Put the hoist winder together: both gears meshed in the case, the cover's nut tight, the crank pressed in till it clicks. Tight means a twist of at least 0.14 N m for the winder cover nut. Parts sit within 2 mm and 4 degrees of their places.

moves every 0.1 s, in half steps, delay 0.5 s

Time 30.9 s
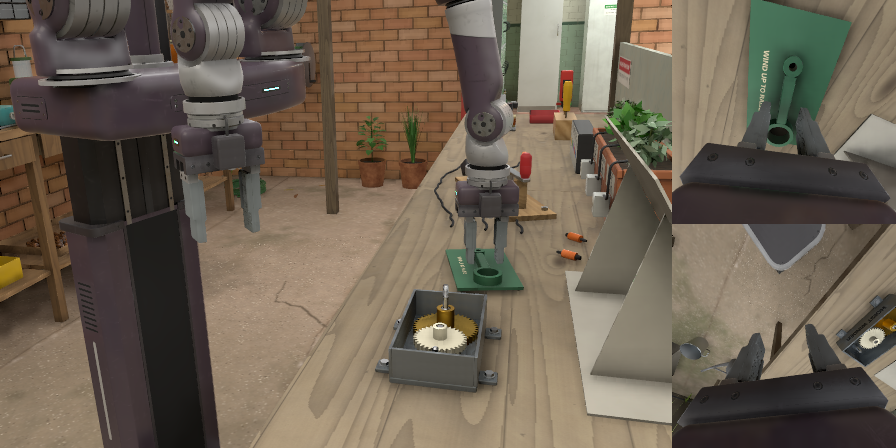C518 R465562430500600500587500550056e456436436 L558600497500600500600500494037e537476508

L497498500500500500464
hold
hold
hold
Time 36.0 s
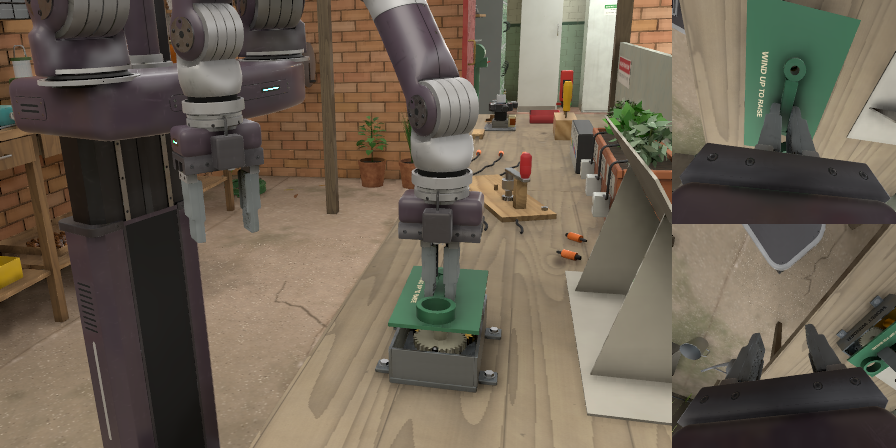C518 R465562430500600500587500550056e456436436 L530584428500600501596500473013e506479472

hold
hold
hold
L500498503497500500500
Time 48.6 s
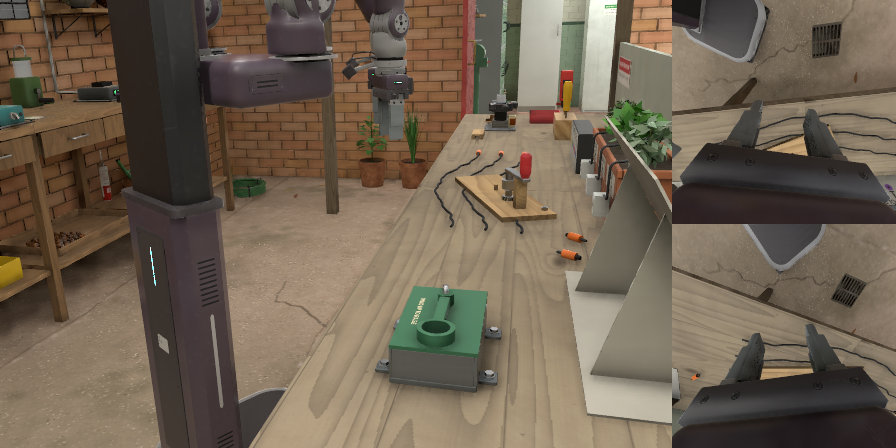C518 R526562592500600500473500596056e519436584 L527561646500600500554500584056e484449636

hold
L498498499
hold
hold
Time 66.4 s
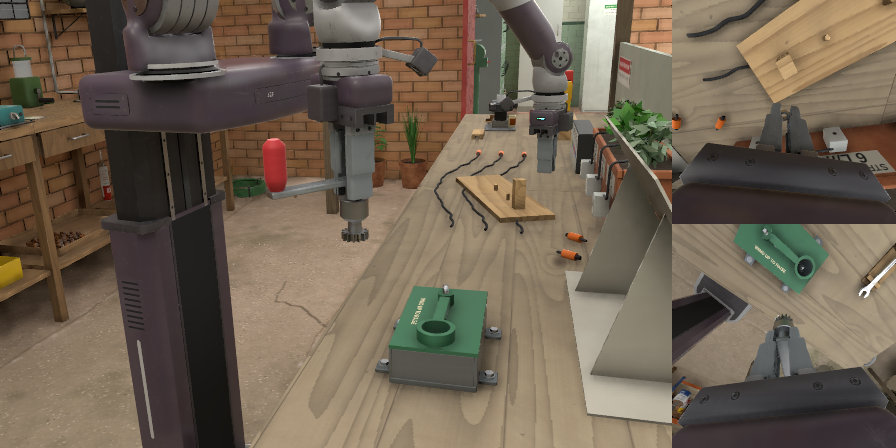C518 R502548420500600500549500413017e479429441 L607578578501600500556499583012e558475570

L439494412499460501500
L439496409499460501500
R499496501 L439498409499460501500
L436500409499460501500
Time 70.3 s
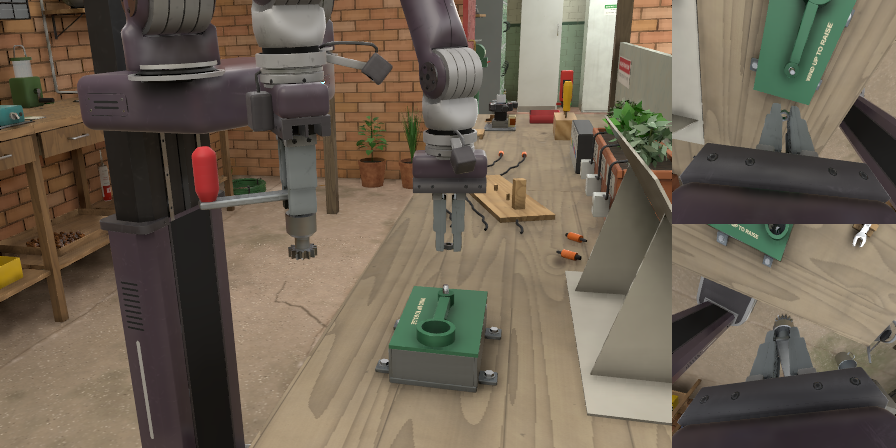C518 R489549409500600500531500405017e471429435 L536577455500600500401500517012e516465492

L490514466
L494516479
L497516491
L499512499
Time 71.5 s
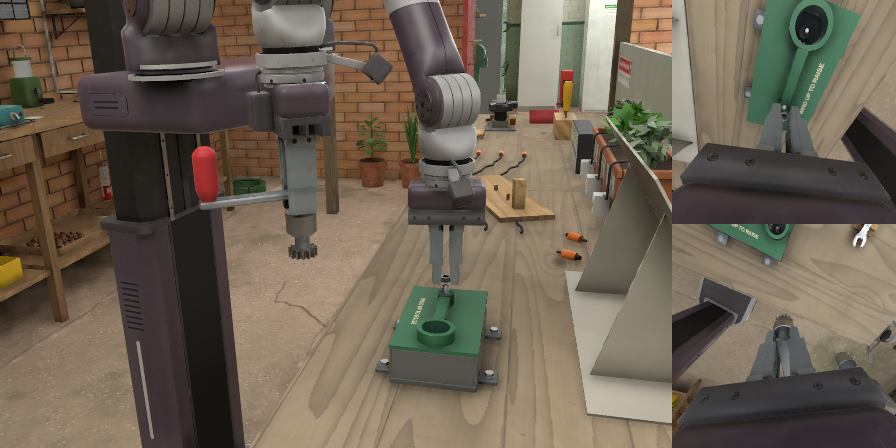C518 R489549409500600500531500405017e471429435 L533584443500600500401500517012e514477486

L498504504
L498506504
L498506504
L500506503
L499508501
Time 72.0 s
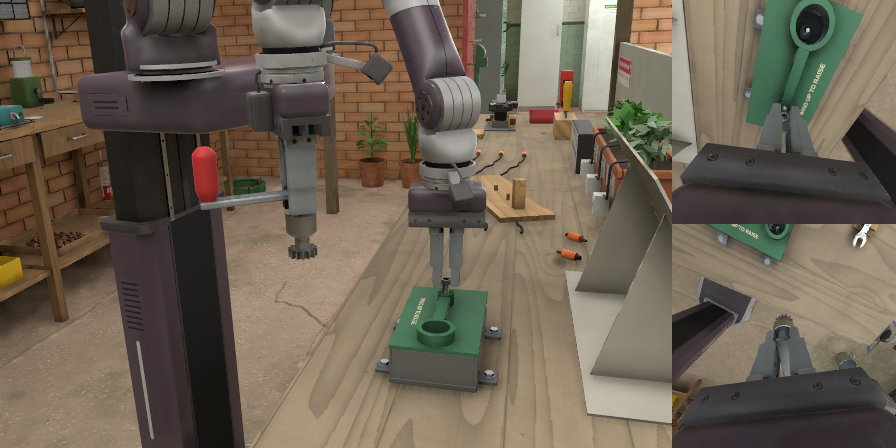C518 R489549409500600500531500405017e471429435 L534585443500600500401500517012e514477486

L500508503
L500498503
hold
hold
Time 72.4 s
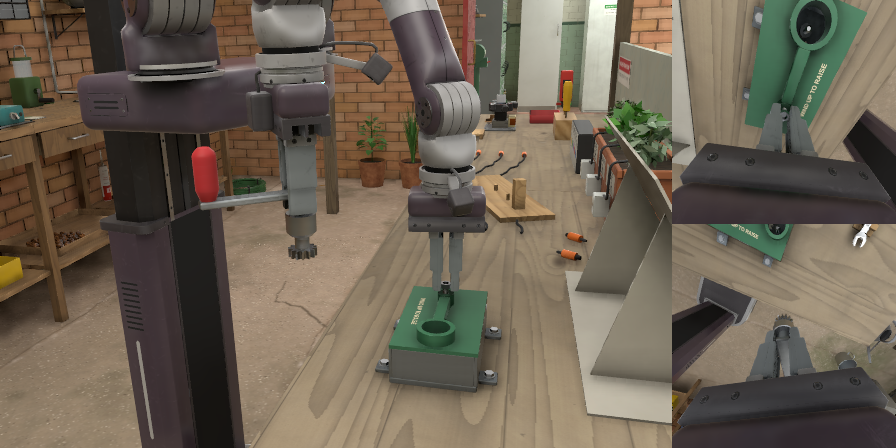C518 R489549409500600500531500405017e471429435 L534587443500600500401500517012e514479486

hold
hold
hold
L498498504500530500500
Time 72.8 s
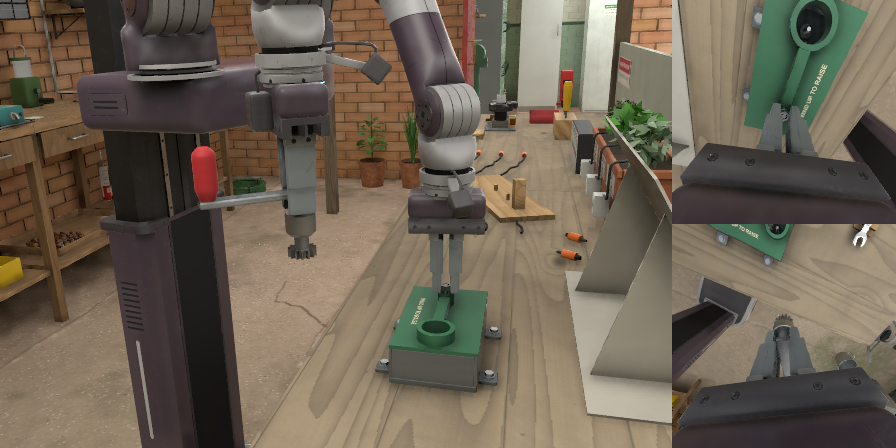C518 R489549409500600500531500405017e471429435 L534587443500600500401500517012e514479486

L498498504500562500500
L498498504500586500500
L500498503500604500500
L500498503500612500500
L500498503500614500500
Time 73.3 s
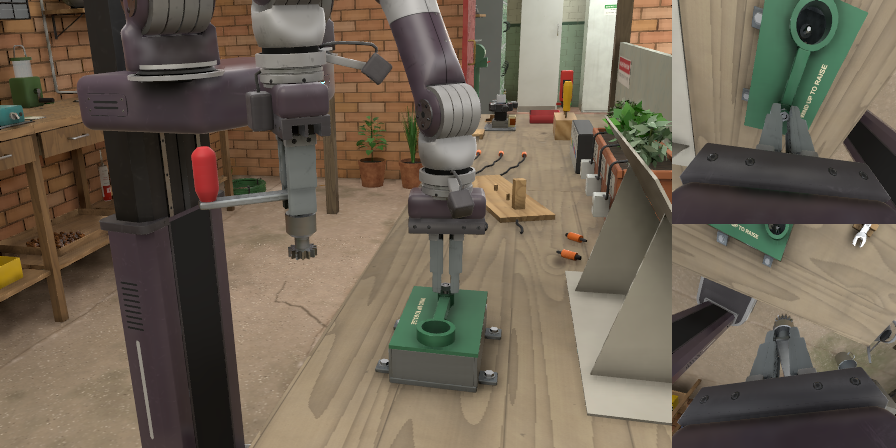C518 R489549409500600500531500405017e471429435 L534587443500600500402500520012e514479486

L500498503500614500500
L500498503500614500500
L500498503500614500500
L500498503500614500500
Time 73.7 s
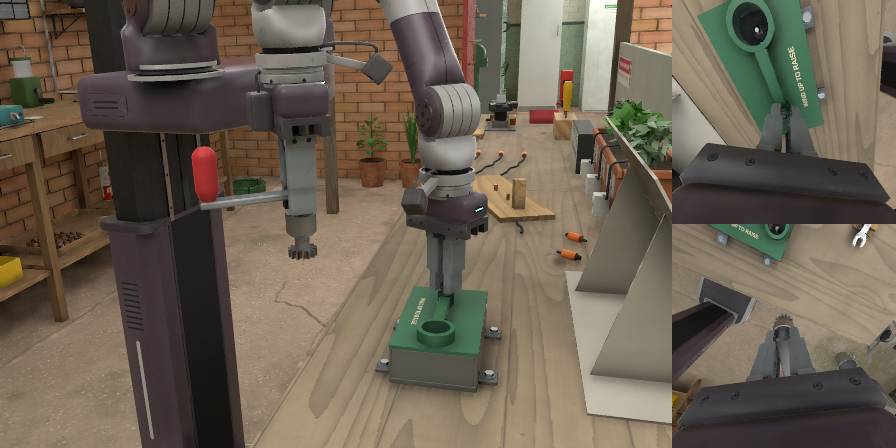C518 R489549409500600500531500405017e471429435 L534587443500600500438500578012e514479486

L500498503500614500500
L500496503500614500500
L500496503500614500500
L500496503500614500500
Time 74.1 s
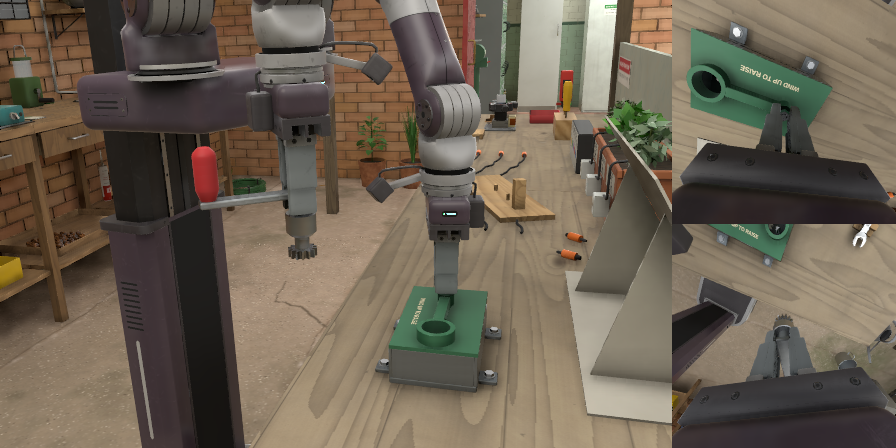C518 R489549409500600500531500405017e471429435 L534587443500600500519500598012e514479486

L500496503500614500500
L500496503499614499500
L499496501499614499500
L499496501500614500500
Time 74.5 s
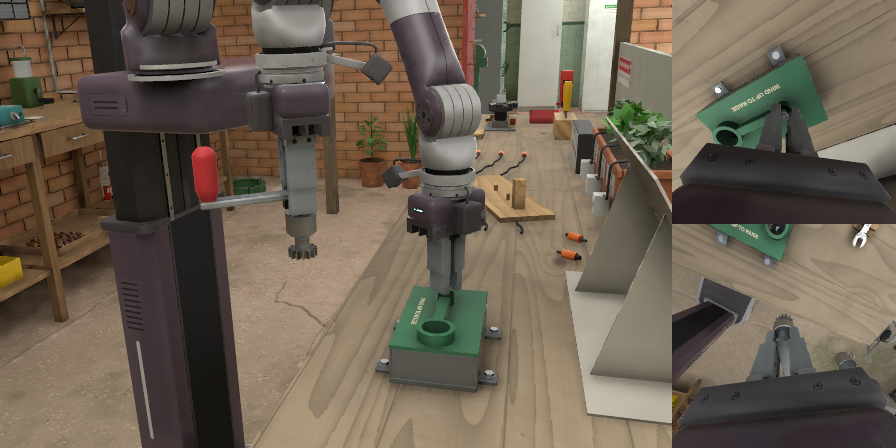C518 R489549409500600500531500405017e471429435 L534587443500600500587500549012e514479486

L499496501500614500500
L499496501499614499500
L499496501499614499500
L499496501500614500500
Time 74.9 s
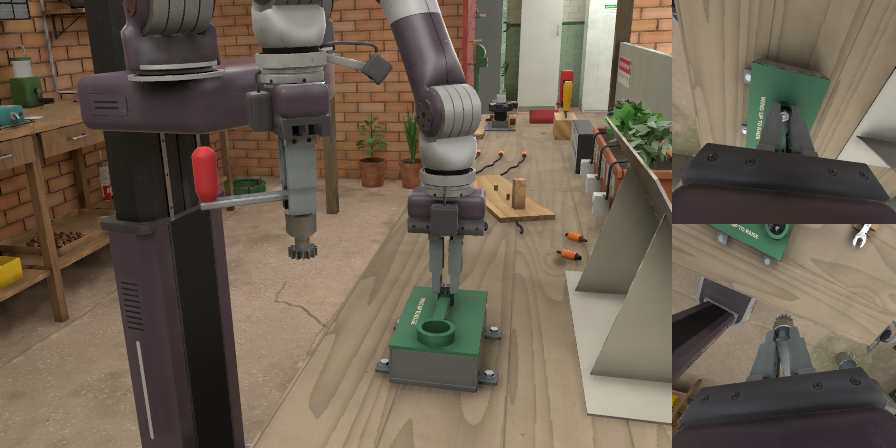C518 R489549409500600500531500405017e471429435 L534587443500600500594500465012e514479486

L500496503500614500500
L498496504499614501500
L498496504500614500500
L498496504500606500500
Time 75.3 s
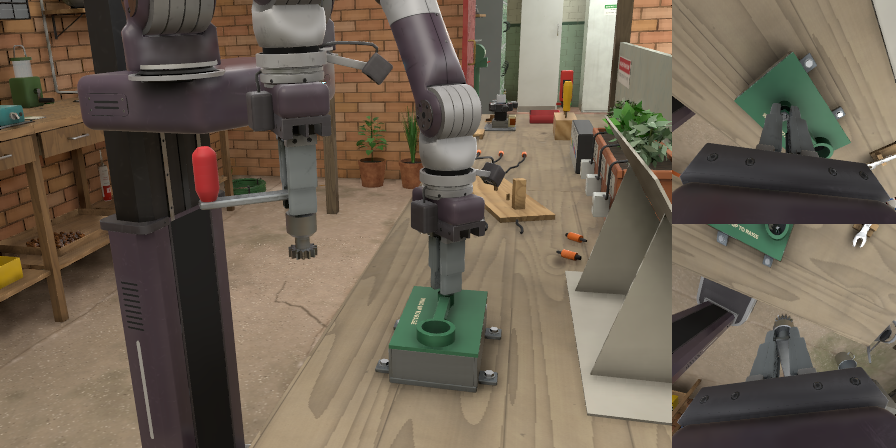C518 R489549409500600500531500405017e471429435 L534587443500600500534500406012e514479486

L498496504499566501500
L498496504500524500500
hold
hold
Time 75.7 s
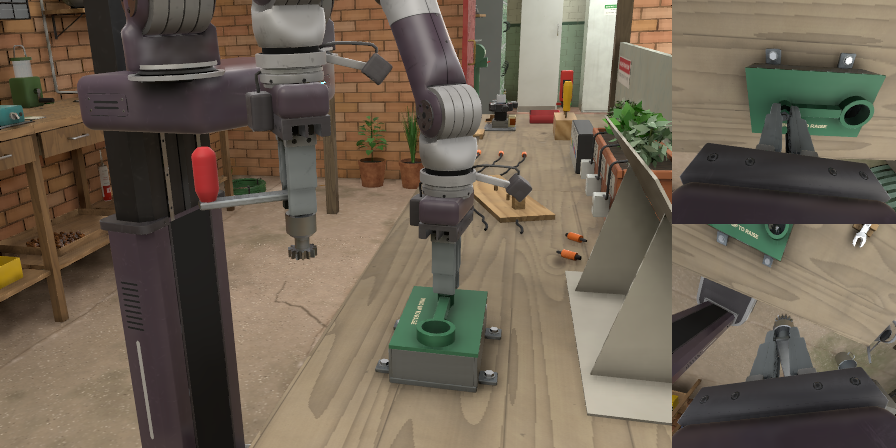C518 R489549409500600500531500405017e470429435 L534588443500600500450500413012e514480486

L498496504500494500511
L498496504500482500500
L498496504500446500500
L498498504500410500500
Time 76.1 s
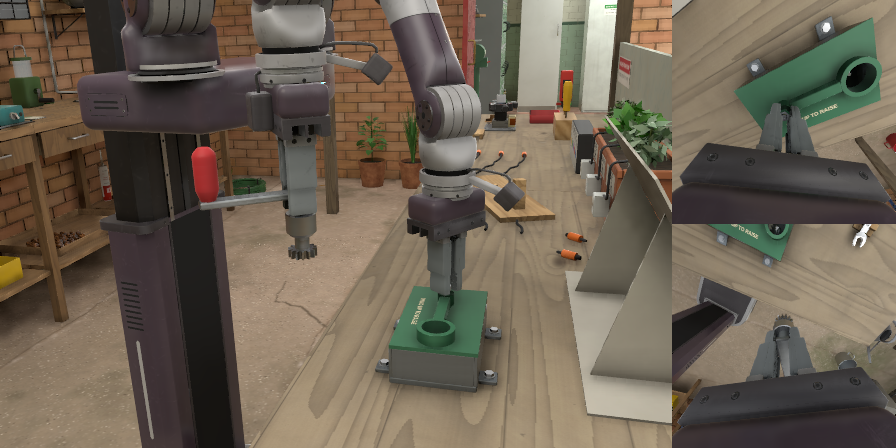C518 R489549409500600500531500405017e470429435 L534588443500600500420500440012e514479486

L499498501500394500500
L499498501500392500500
L500498503500390500500
L500498503500390500500
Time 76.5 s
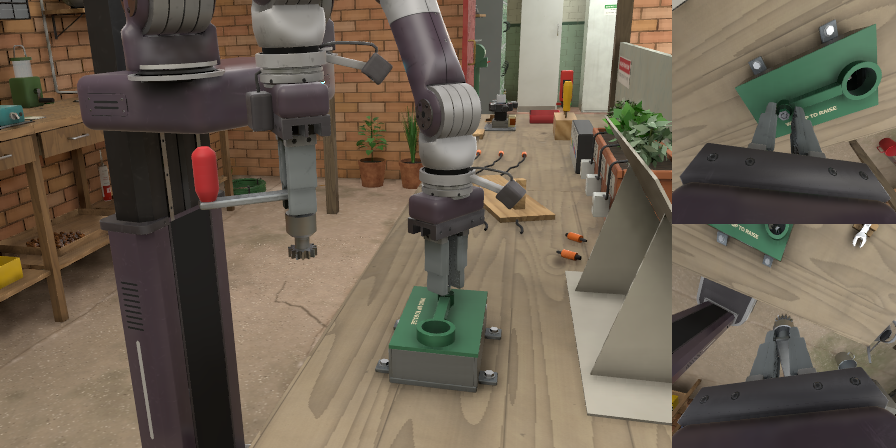C518 R489549409500600500531500405017e470429435 L534587443500600500427500431023e514479486

L498498504500392500500
L498498504500392500500
L499498501500392500500
L499498501500392500500
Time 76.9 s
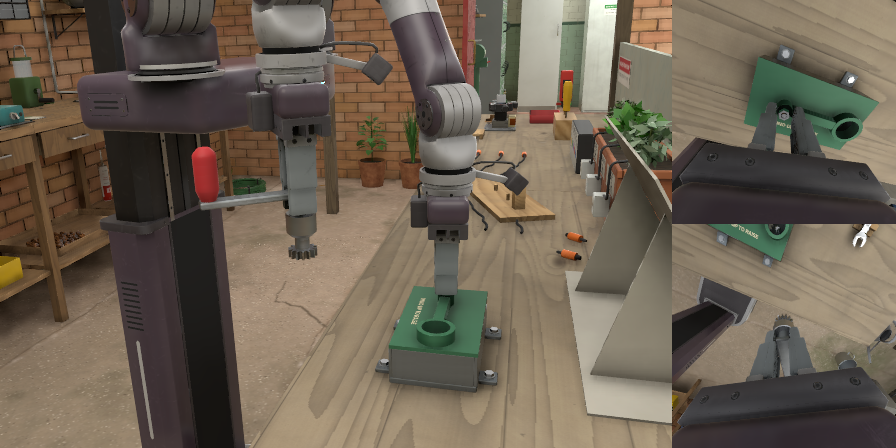C518 R489549409500600500531500405017e471429435 L534587443500600500498500400023e514479486

L500498503500392500500
L498498504500392500500
L498498504500390500500
L499498501500390500500
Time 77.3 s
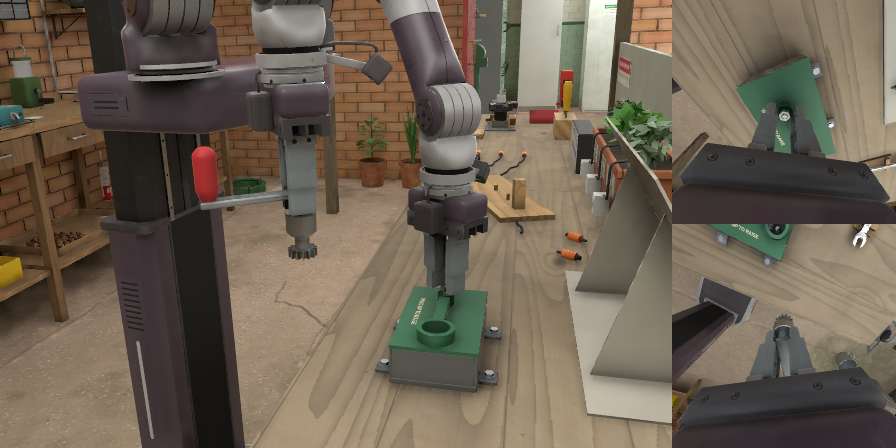C518 R489549409500600500531500405017e471429435 L534587443500600500572500431023e514479487

L499498501500392500500
L500498503500392500500
L500498503500392500500
L498498504500390500500
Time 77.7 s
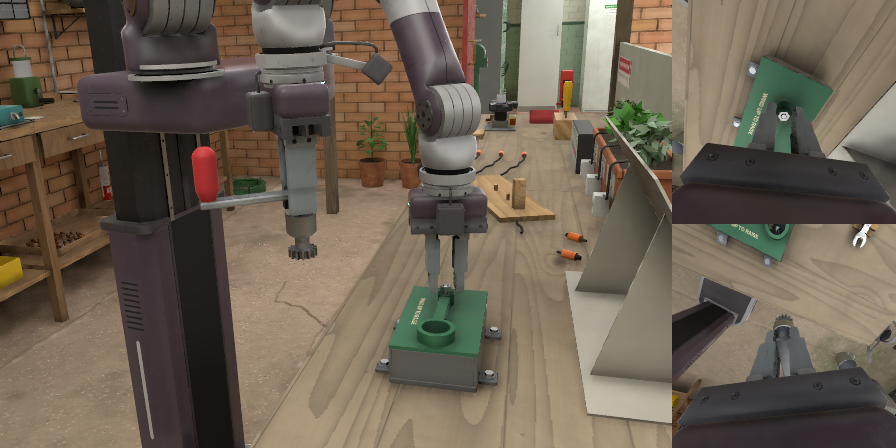C518 R489549409500600500531500405017e471429435 L534587443500600500600500506023e514479487

L498498504500392500500
L499498501500392500500
L499498501500390500500
L500498503499392499500
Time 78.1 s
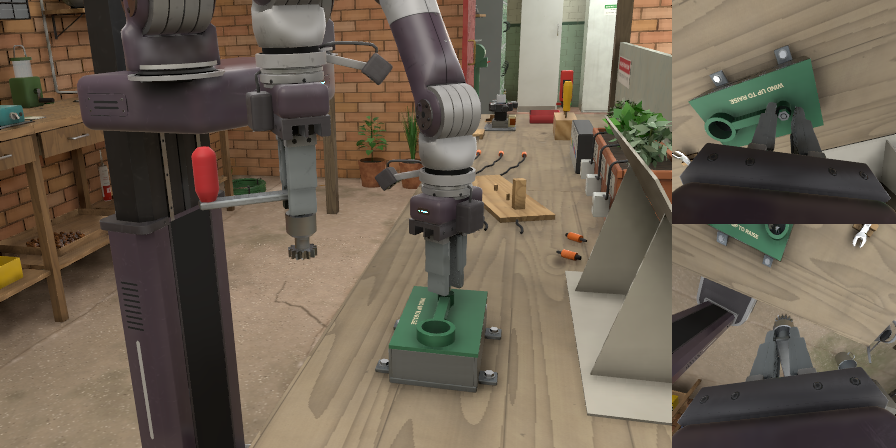C518 R489549409500600500531500405017e471429435 L534587443500600500563500578023e514479486

L500498503499392499500
L497498503500394500500
L497498503500412500500
L500498503500434500477
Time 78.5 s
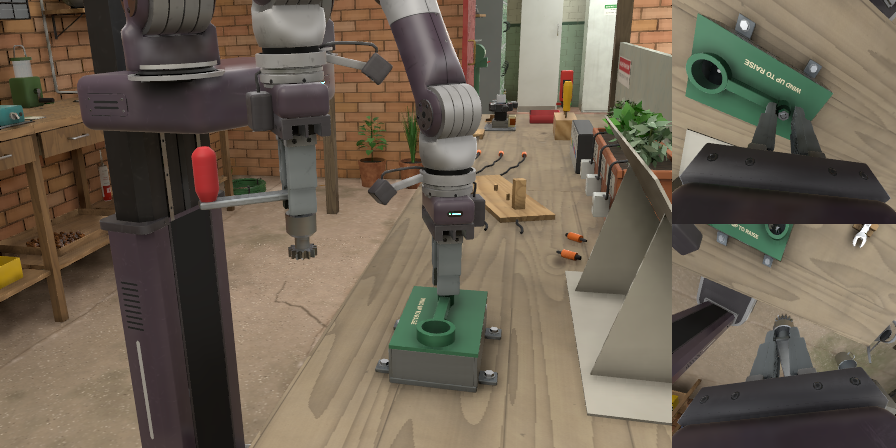C518 R489549409500600500531500405017e471429435 L534587443500600501485499599023e514480486

L500498503500464500500
hold
hold
L497498503500508500500
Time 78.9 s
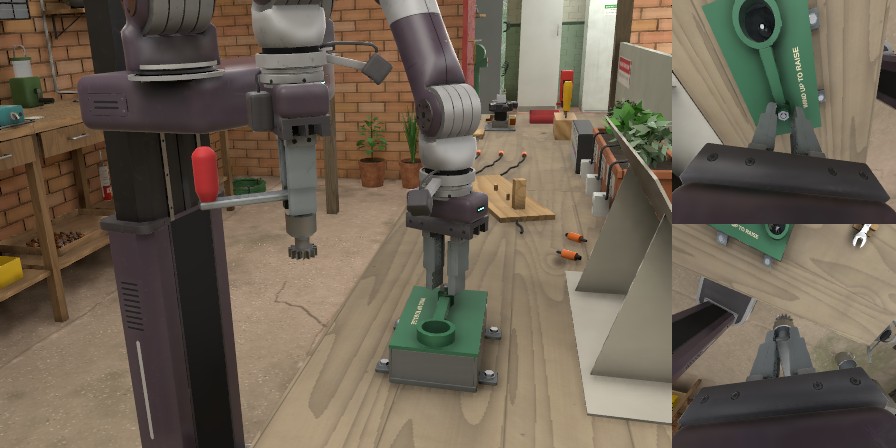C518 R489549409500600500531500405017e471429435 L533587443500600500419500559023e514479486

L498498504500548500500
L498498504500592500500
L498498504500612500500
L497498503500614500500
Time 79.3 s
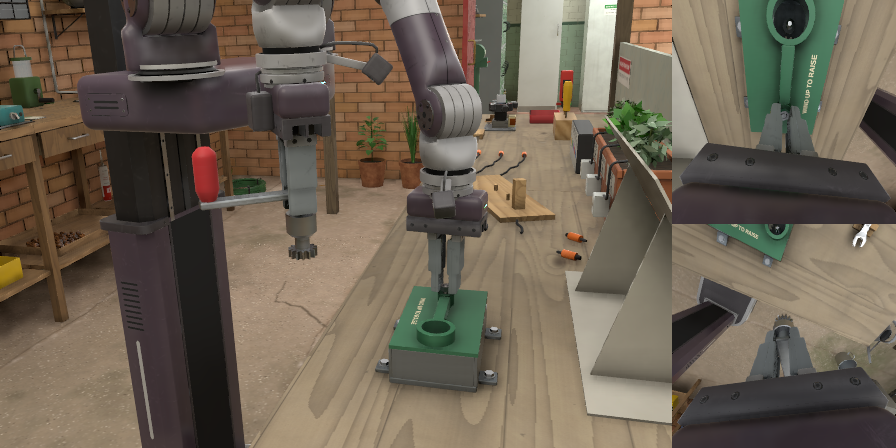C518 R489549409500600500531500405017e471429435 L534587443500600500408500539012e514480486

L497496503500614500500
L498496504500614500500
L498496504500616500500
L498496504500616500500
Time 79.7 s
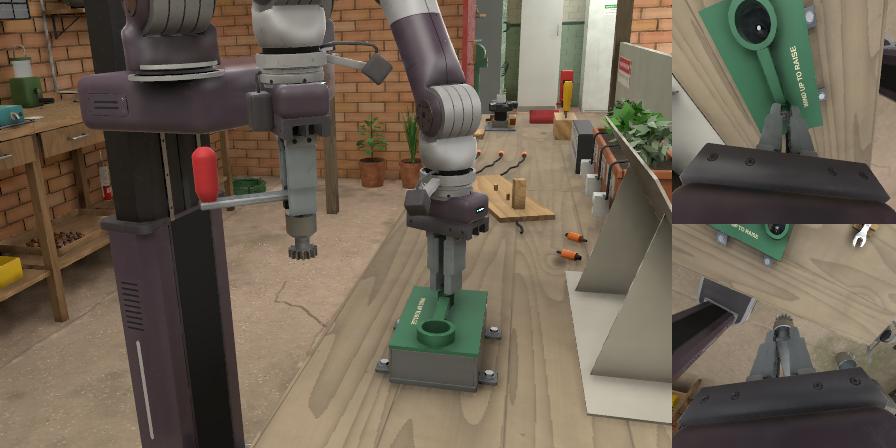C518 R489549409500600500531500405017e471429435 L534587443500600500435500576012e514479486

L498496504500614500500
L498496504500614500500
L498496504500614500500
L498496504500614500500
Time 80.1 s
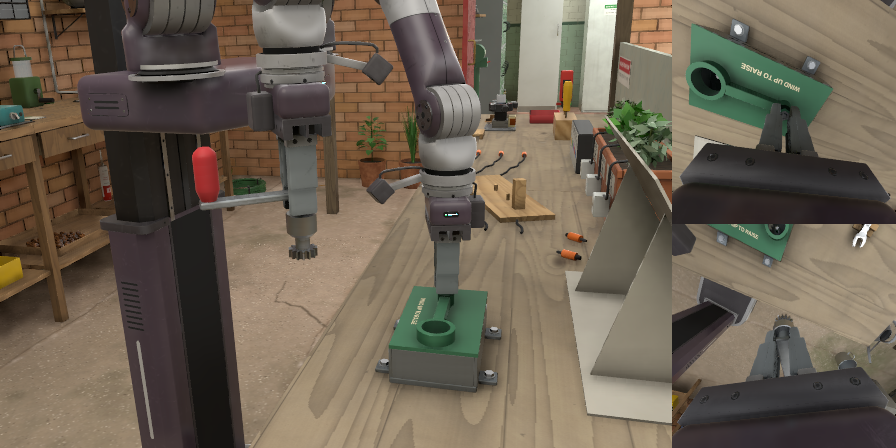C518 R489549409500600500531500405017e470429435 L534587443500600500516500599012e514479486

L498496504500614500500
L498496504500616500500
L498496504500616500500
L498496504500614500500
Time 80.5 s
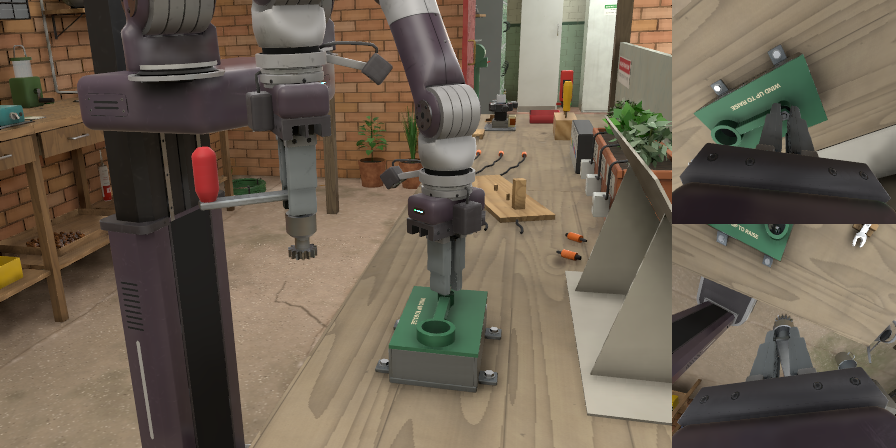C518 R489549409500600500531500405017e470429435 L534587443500600500586500551012e514479487

L498496504500614500500
L498496504500614500500
L498496504500614500500
L498496504500614500500
